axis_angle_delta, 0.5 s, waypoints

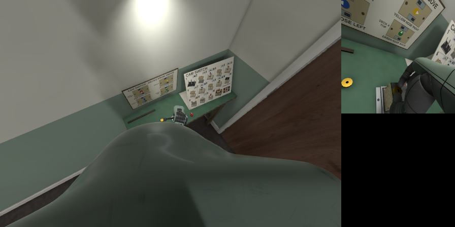R 501 -157 73, 3 -1 -100, 95 -31 3, 7, tips 22 37 128, 24 74 131, 8 52 77, -13 50 70. Camera 91 -14 965, 44 -10 -89, -22 -98 0

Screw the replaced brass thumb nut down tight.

position: -0.1 0.0 0.0; rotation: -0.23 -0.97 -0.10 0.4; gripper: 1.2; thumb: 0.0 -0.3 0.0; index: 0.1 0.5 0.0; middle: 0.0 0.2 0.2; ring: 0.0 0.1 0.1
